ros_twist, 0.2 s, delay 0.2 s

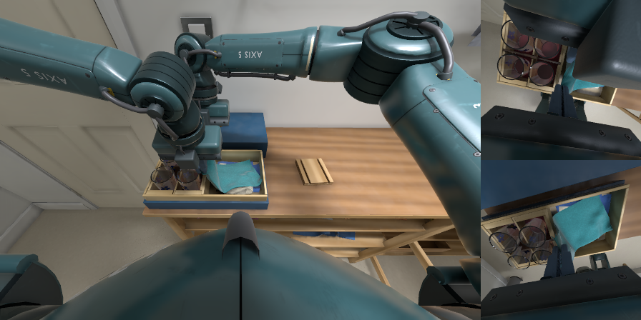R 412 82 135, -21 0 -98, 0 -100 0, 4. L 346 92 138, 21 0 -98, 1 -100 0, 2. Base. Head 0 48. Camera 108 0 428, 67 0 -74, 0 -100 0

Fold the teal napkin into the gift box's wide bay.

right_twist: {linear: {x: 0.008, y: -0.047, z: -0.030}, angular: {x: 0.00, y: 0.00, z: 0.00}}
right_gripper: {position: 0.000}
left_twist: {linear: {x: 0.009, y: -0.061, z: -0.013}, angular: {x: 0.00, y: 0.00, z: 0.00}}
left_gripper: {position: 0.000}
cmd_vel: {linear: {x: 0.000, y: 0.000}, angular: {z: 0.00}}
head: {pan: 0.00, tilt: 0.00}
